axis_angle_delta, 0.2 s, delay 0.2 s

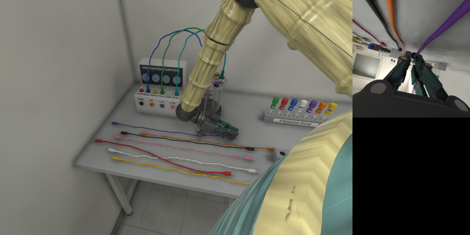R 578 -245 43, -44 -81 -39, 88 -48 1, 12. Base. Camera 134 133 602, 73 -20 -66, -27 -96 -1

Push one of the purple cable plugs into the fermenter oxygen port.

position: -4.5 3.7 6.1; rotation: 0.07 -0.99 -0.12 13.6; gripper: 0.0
base: 0.0 0.0 0.0
